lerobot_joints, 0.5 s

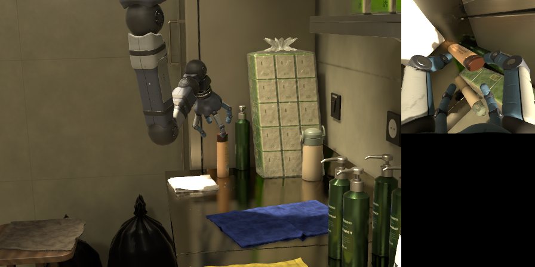R joints 15 6 129 0 -103 39, 404 -108 994, 51 -14 -85, 48 -77 42, 84, tips 0 -50 147, 50 0 147, 0 50 147, -49 0 146. Torso joints 449. Base. Camera -1540 -535 1369, 95 24 -20, 24 -97 -3
{"j1.pos": 15.0, "j2.pos": 6.3, "j3.pos": 128.8, "j4.pos": -0.3, "j5.pos": -103.0, "j6.pos": 39.0, "grip.pos": 56, "thumb_x.pos": 0.0, "thumb_y.pos": -50.0, "thumb_z.pos": 146.9, "index_x.pos": 49.7, "index_y.pos": -0.2, "index_z.pos": 146.6, "middle_x.pos": 0.4, "middle_y.pos": 49.8, "middle_z.pos": 147.0, "ring_x.pos": -49.4, "ring_y.pos": 0.0, "ring_z.pos": 146.5, "t1.pos": 448.7, "forward.pos": 0.0, "left.pos": 0.0, "turn_left.pos": 0.0}

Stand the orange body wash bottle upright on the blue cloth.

{"j1.pos": 15.2, "j2.pos": 6.6, "j3.pos": 114.5, "j4.pos": -0.5, "j5.pos": -89.2, "j6.pos": 39.0, "grip.pos": 56, "thumb_x.pos": 0.0, "thumb_y.pos": -50.3, "thumb_z.pos": 146.9, "index_x.pos": 50.1, "index_y.pos": -0.2, "index_z.pos": 146.6, "middle_x.pos": 0.4, "middle_y.pos": 50.1, "middle_z.pos": 147.0, "ring_x.pos": -50.4, "ring_y.pos": 0.0, "ring_z.pos": 146.5, "t1.pos": 448.7, "forward.pos": 0.0, "left.pos": -0.1, "turn_left.pos": 0.0}
